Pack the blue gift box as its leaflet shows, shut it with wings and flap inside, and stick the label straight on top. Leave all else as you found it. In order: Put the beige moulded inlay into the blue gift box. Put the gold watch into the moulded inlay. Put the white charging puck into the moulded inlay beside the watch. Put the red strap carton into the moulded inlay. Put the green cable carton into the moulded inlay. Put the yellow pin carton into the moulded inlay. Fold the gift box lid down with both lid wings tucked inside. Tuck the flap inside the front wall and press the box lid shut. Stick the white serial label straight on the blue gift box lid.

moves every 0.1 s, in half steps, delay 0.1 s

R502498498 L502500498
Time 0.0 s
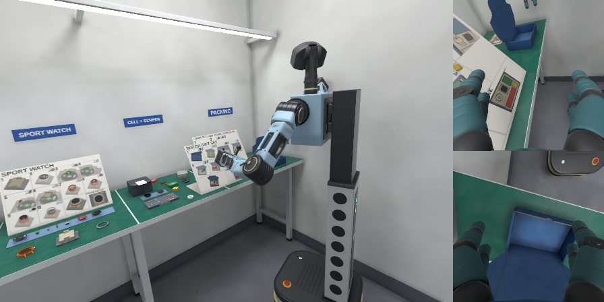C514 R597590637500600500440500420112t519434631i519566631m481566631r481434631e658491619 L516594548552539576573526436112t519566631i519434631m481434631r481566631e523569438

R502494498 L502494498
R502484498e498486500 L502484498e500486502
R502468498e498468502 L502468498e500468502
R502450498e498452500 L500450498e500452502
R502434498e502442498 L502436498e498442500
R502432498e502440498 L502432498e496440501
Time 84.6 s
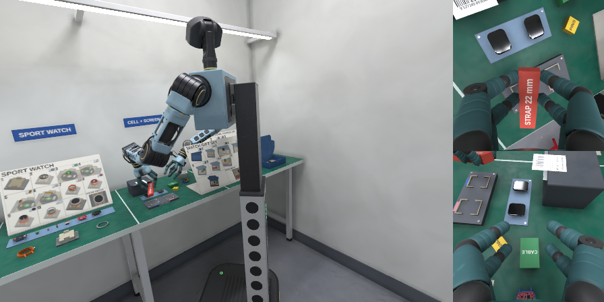C514 R401612564448569450431500573048t519468631i519532631m481533631r481467631e493535607 L386606517519595524594475522023t519521631i519481630m481481631r481520630e426547446

R502542498
R504534497
hold
hold
hold
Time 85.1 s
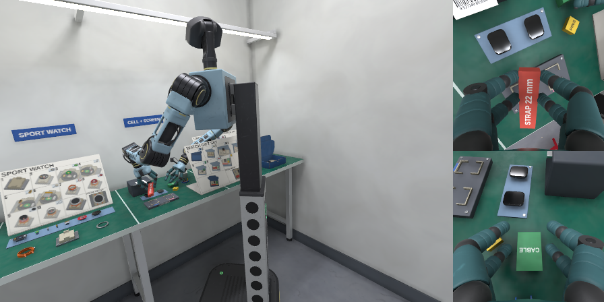C514 R401620564447569451431500573048t519468631i519532631m481533631r481467631e492539604 L386606517519595524594475522023t519521631i519481630m481481631r481520630e426547446

R502500498
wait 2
Rt500505500i500495500m500495500r500505500
hold
Ri500495500m500495500r500505500
Rt500504500i500495500m500495500r500505500
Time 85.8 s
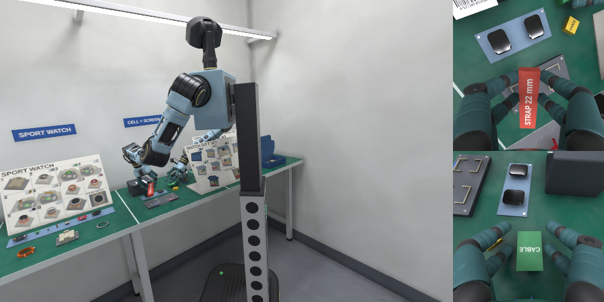C514 R401620564447569451432500573040t519472631i519528631m481529631r481471631e492539604 L386606517519595524594475522023t519521631i519481630m481481631r481520630e426547446

Rt500507499i500489498m500489498r500511498
Rt500516495i500476492m500476492r500524492
Rt500520493i500470487m500469487r500531487
Rt500496501i500506501m500500501r500500501
Rt500489504i500516505r500499500 L490484512506496497500
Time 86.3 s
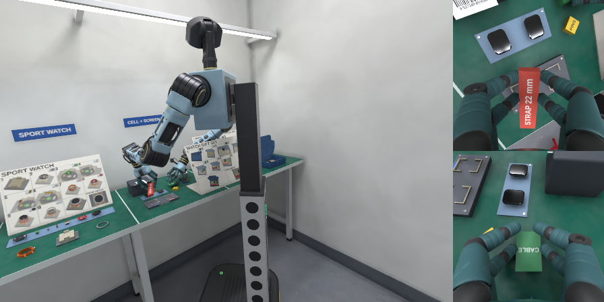C514 R401620564447569451432500573000t519489626i519504624m481524631r481476631e492539604 L386606517519595524594475522023t519521631i519481630m481481631r481520630e426547446

Rm500501501r500499501 L470458536515492491500
R500486500 L449434559524488486500
R500464500r500501500 L438418575527486481500
R500432500500502502500m500498499 L432414580529484481500
R500398498499502506500r500502499 L432412580531484481500
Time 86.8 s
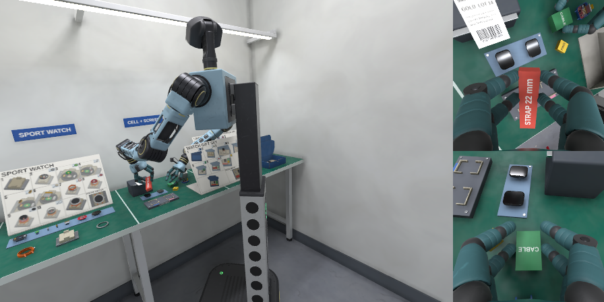C514 R400616564447569451432500573032t519476631i519524631m481526632r481474632e493537606 L377594529526588539589462525023t518521631i519481630m481481631r481520630e419539456

R495374497496502511500 L438408575532484483500
R489360494494500511500m500498499r500503499 L445398568532482483500
R483356493494500513500 L459386547520482488500
R478356492494500513500m500497499 L481376521500482500500
R476356492494502513500 L505368495483482509500e490510467
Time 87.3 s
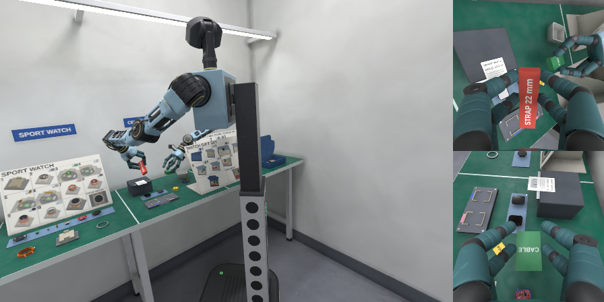C514 R398592565442565450433497574032t519476631i519524631m481526631r481474631e496523615 L367576542531577556581449527023t518521631i519481630m481481631r481520630e412525466

R476356490496502513500 L524366474472482513500e491514461
R476356492499502508500m500497500r500503499 L536368461468484514500
R476354492505500503500 L539370457467484512500
R475356494510500496500r500504499 L539370455466486512500
R474356492513502494500r500504500 L537370455466486512500e467448487
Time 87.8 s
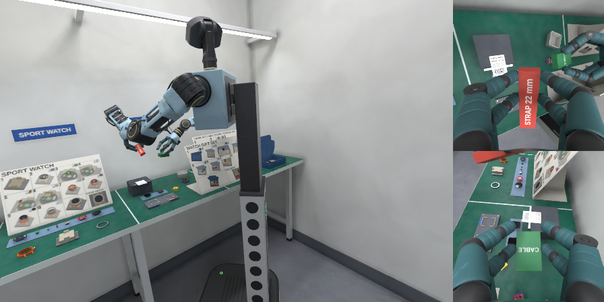C514 R392560564438562451434493575032t519476631i519524631m481526631r481474631e495512620 L372547536516590541581465547023t518521631i519481630m481481631r481520630e410526459

R475356494515502491500m500496500 L532392460471488511500e465442486
R476354492515502491500 L522432472e473456486
R481378493511502494500 L511468484490496502500
R489422494m500496499
Rr500504499
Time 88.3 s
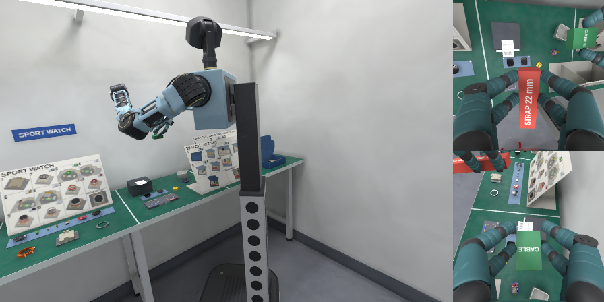C514 R388535563441569458435490575032t519476631i519524631m481526632r481475631e487511620 L375533530509595530580475555023t518521631i519481630m481481631r481520630e406519457

Li500510497
Rm500495499
hold
hold
Rm500495498r500505499
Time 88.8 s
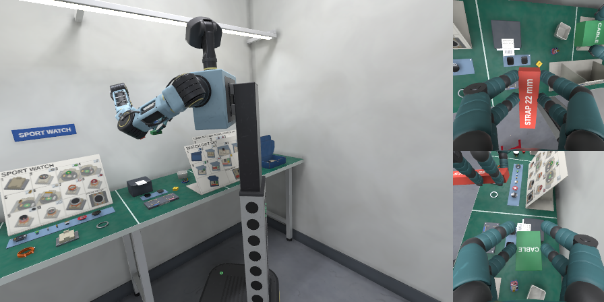C514 R387534563441569458435490575032t519476631i519524631m481525632r481475631e487511620 L375533530509595530580475555023t518521631i519481630m481481631r481520630e406518457

hold
hold
hold
Lr500488496
Rr500505498 Li500509497 B500499497
Rm500495499 B499497492
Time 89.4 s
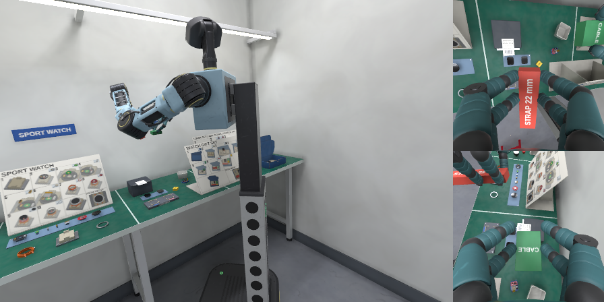C514 R388534563441569458435490575032t519476631i519524631m481525631r481475631e487511620 L375533531509595530580475555023t518521631i519481630m481481631r481520630e405518458

Rr500506498 B498495484
B497493477
B496491470
B495488464
Rr500506499 B495486458
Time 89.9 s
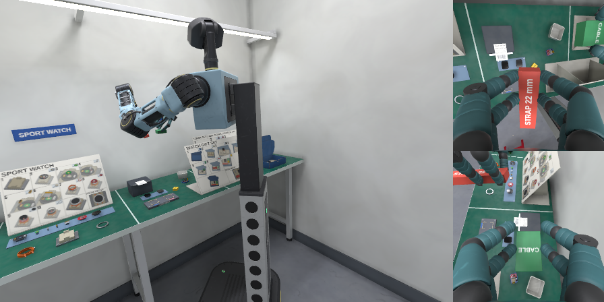C514 R397534576437569464442490581032t519476631i519524631m481525631r481475631e501511624 L381533545512595529584475548023t518521631i519481630m481481631r481520630e405518470

B494485452
B493483445
B492481440
R504498497m500494500 B491480435
B491479431
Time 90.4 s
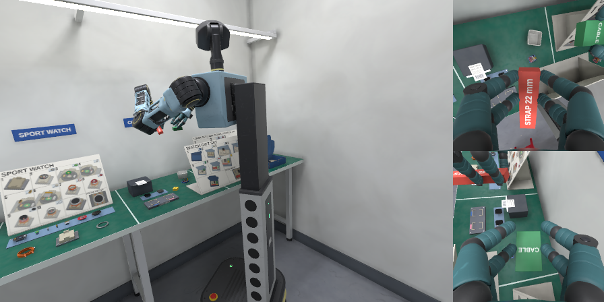C514 R418534600432569475457490590032t519476631i519524631m481525631r481475631e534511628 L398533572517595526591475532023t518521631i519481630m481481631r481520630e408518496

B490477426
R501498496 B489476423
B489475420
L503498495 B489475417
Rm500494498 B488474414
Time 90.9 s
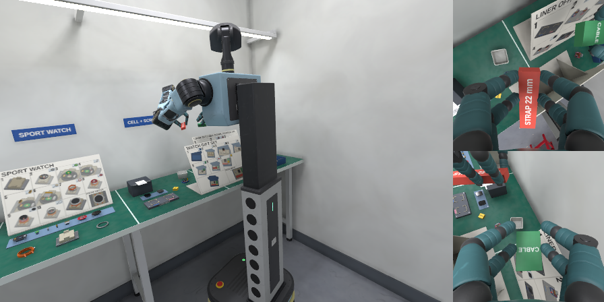C514 R459534627428569495484490598032t519476631i519524631m481525632r481475631e579511623 L432533606523595520597475506023t518521631i519481630m481481631r481520630e422518531

B488473413
B488473413
Rm500494498r500507499 B488473412
B487473412
B488473413
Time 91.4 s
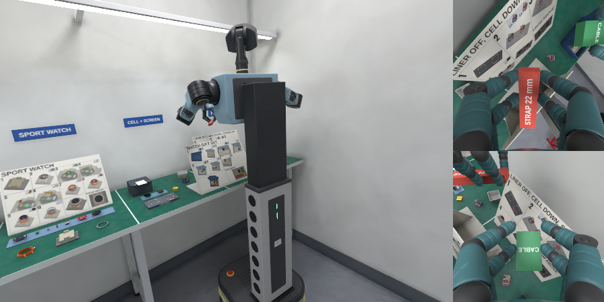C514 R514534644430569518515490598032t519476631i519524631m481525631r481475631e626511602 L481533632529595512594475475023t518521631i519481630m481481631r481520630e448518564

Rm500493498r500507499 B488474415
B489474416
B489475419
Rr500507499 B489476422
B489477425
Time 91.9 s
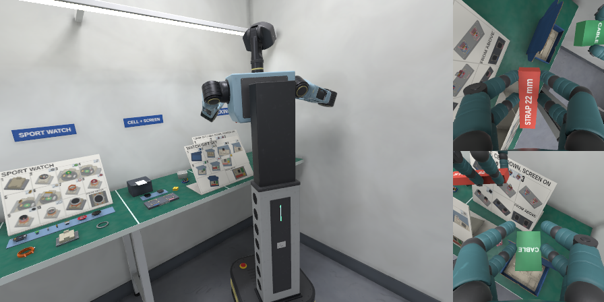C514 R573534641440569540547490588032t519476631i519524631m481525631r481475631e662511569 L538533641531595502580475446023t518521631i519481630m481481631r481520630e481518586

B490478429
B491479434
B492481439
R496498499500500498500 B493482444
Rm500493499 B494484449
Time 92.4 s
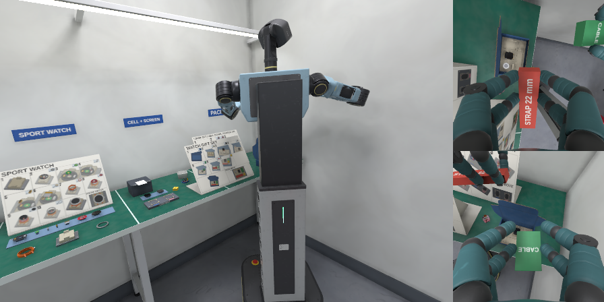C514 R613534628451569553566490574032t519476631i519524631m481525631r481475632e682511537 L579533636530595495565475428023t518521631i519481630m481481631r481520630e510518596

Rr500508498 B495486455
B495488462
B496490469
Rm500493499 B497492475
B498495482
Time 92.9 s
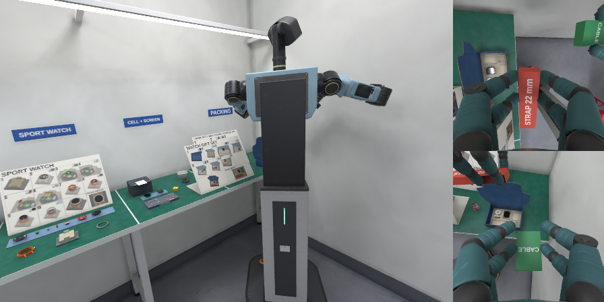C514 R634533616459569559575490565032t519476631i519524631m481525631r481475632e690512518 L601533629529595491555475420023t518521631i519481630m481481631r481520630e528518599

Rr500507497 B499497489
hold
Rm500493498
Rr500507498
hold
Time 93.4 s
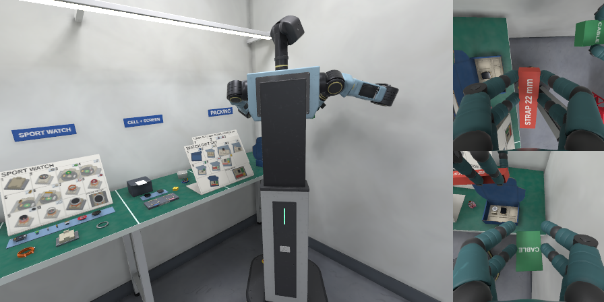C514 R636534615460570560576490564032t519476631i519524631m481525632r481475630e691512515 L604533628529595490553475419023t518521631i519481630m481481631r481520630e530518599

Rm500492498
Rr500507499
hold
hold
hold
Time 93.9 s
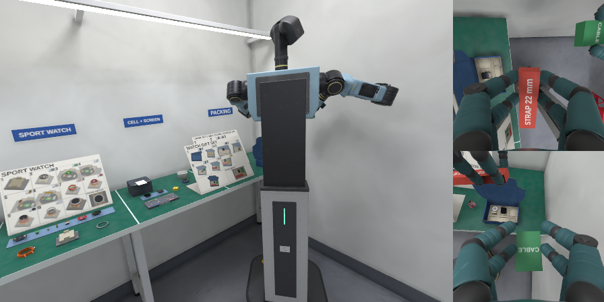C514 R636534615460570560576490564032t519476631i519524631m481525631r481475631e691511515 L604533628529595490553475419023t518521631i519481630m481481631r481520630e530518599

R473532511500498498500 L489456504506494499500e485468517
R449564525500496498500m500492498 L479414508511490496500e469438532
R427592535497494496500 L466382514519482495500e448416539
R420600540 L454382518523478492500e433410538
R416602541497496494500 L442406514529474491500e420432528
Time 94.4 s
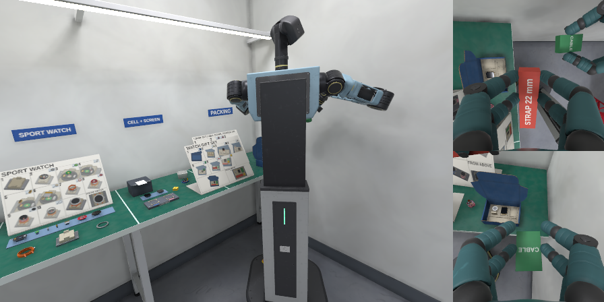C514 R629544619459570558575489565033t519476631i519524631m481525631r481475631e686521522 L601521630532595499558480421023t518521631i519481630m481481631r481520630e523508604

R417604538497496494500 L436444505531474489500e405464516
R417604538499494494500 L433504489531476489500e396516499
R419604538499494494500r500508499 L437560476526480487500e398550485
R420604540499494496500 L448600468520486488500
R420604542499496496500 L459622464515490491500
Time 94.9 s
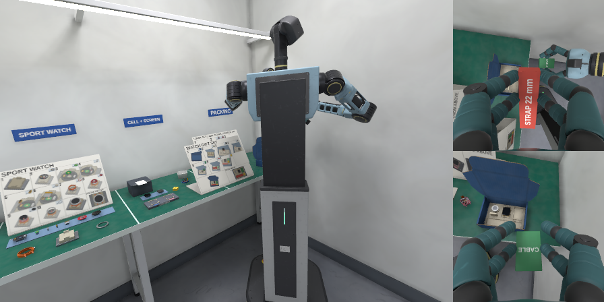C514 R613565628459573555572488568033t519476631i519524631m481525631r481475631e674534534 L589517630537590524570490429023t518521631i519481630m481481631r481520630e503510605

R420604544503498495500 L470630465511494492500
R421602546507502493500 L476626468507496495500
R421600546511506492500 L484590476e461554464
R421600548513510492500r500508498 L491550485
R421600550515512493500 L497518492
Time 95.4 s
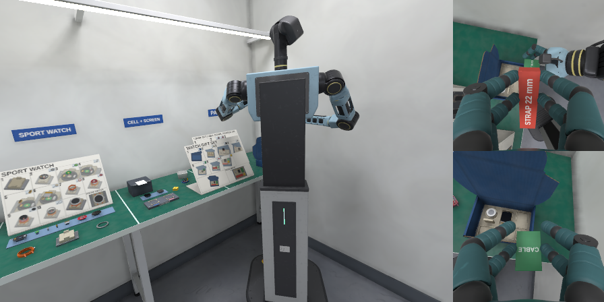C514 R598586638462573557571484568033t519476631i519524631m481525631r481475632e657544542 L584540625541586532572491431023t518521631i519481630m481481631r481520630e492523597

R422600552515512493500
R423594560517512493500
R427584561517510493500
R447556544
R469530521r500508497
